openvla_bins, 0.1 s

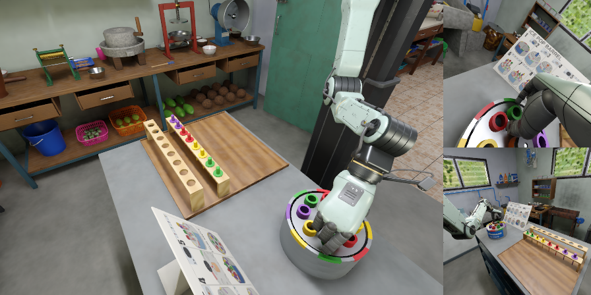R 262 215 525, 0 76 65, -72 45 -53, 30, tips 19 22 149, 20 89 151, 8 52 83, -13 49 74. Camera 648, 0 -76 -65

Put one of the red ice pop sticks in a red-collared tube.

128 128 128 128 128 128 70 128 128 128 128 128 128 128 128 129 128 127 129
